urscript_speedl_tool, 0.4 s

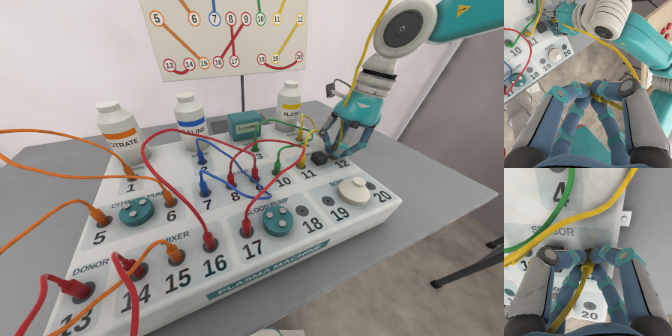R 191 223 317, -17 98 -5, 91 14 -40, 11, tips 0 -12 121, 12 0 121, 0 13 121, -12 0 121. L 88 -94 256, 61 79 -1, 56 -43 71, 5, tips 0 14 122, 6 0 122, 0 -4 122, -14 0 122. Base. Head 0 41. Camera 1076, 0 66 75, 100 0 0

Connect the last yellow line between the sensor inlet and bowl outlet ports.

speedl(in_tool([0.001, 0.001, -0.001, 0.00, 0.00, 0.00]), a=5) # right
rq_move(200) # right
set_thumb([0.000, -0.018, 0.004]) # right
set_index([0.021, 0.000, 0.004]) # right
set_middle([0.000, 0.020, 0.004]) # right
set_ring([-0.019, 0.000, 0.004]) # right
speedl(in_tool([0.001, 0.000, 0.000, 0.00, 0.00, 0.00]), a=5) # left
rq_move(255) # left
set_thumb([0.000, 0.000, 0.000]) # left
set_index([0.000, 0.000, 0.000]) # left
set_middle([0.000, 0.000, 0.000]) # left
set_ring([0.000, 0.000, 0.000]) # left
set_base([0.000, 0.000, 0.000])
set_head([0.00, 0.00])
